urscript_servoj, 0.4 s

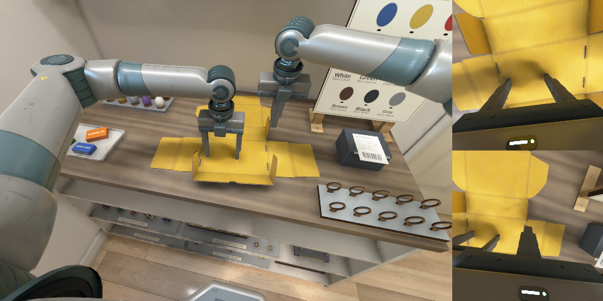R joints 96 17 -90 91 89 -89 67, 644 -20 109, 11 1 -99, 12 -99 0, 0. L joints 87 34 -93 110 86 -86 84, 557 130 15, 0 0 -100, 12 -99 0, 90. Torso joints 582. Base. Head 13 48. Camera 129 18 525, 65 15 -75, 22 -97 0
servoj([1.6670, 0.3026, -1.5784, 1.5835, 1.5592, -1.5475, 1.1631]) # right
rq_move(255) # right
servoj([1.5237, 0.5847, -1.6258, 1.9195, 1.5003, -1.5073, 1.4610]) # left
rq_move(76) # left
set_torso([0.582])
set_base([0.000, 0.000, 0.0000])
set_head([0.2268, 0.8395])

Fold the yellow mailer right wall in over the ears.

servoj([1.6222, 0.2000, -1.6095, 1.2757, 1.4575, -1.4424, 0.9676]) # right
servoj([1.5066, 0.5864, -1.6374, 1.9178, 1.4838, -1.4947, 1.4543]) # left
set_torso([0.580])
